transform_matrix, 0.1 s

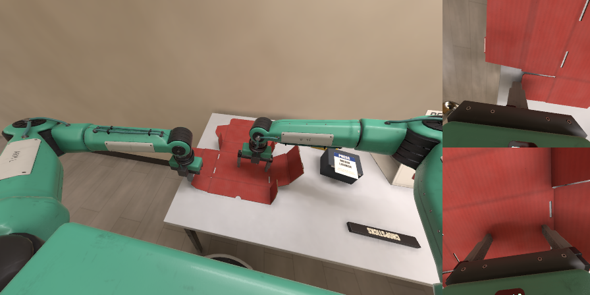R 551 -35 15, 0 0 -100, 0 -100 0, 110. L 433 213 21, 0 0 -100, 0 -100 0, 0. Base. Camera 131 18 547, 68 14 -72, 21 -98 0
right matrix: 1.000 0.005 0.000 0.551 0.005 -1.000 0.000 -0.035 0.000 0.000 -1.000 0.015; gripper: 0.110
left matrix: 1.000 0.000 -0.001 0.433 0.000 -1.000 0.004 0.213 -0.001 -0.004 -1.000 0.021; gripper: 0.000
base: 0.000 0.000 0.000

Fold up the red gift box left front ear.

right matrix: 1.000 0.009 -0.004 0.550 0.009 -1.000 0.010 -0.034 -0.004 -0.010 -1.000 0.003
left matrix: 1.000 -0.002 0.000 0.434 -0.002 -1.000 -0.004 0.205 0.000 0.004 -1.000 0.040
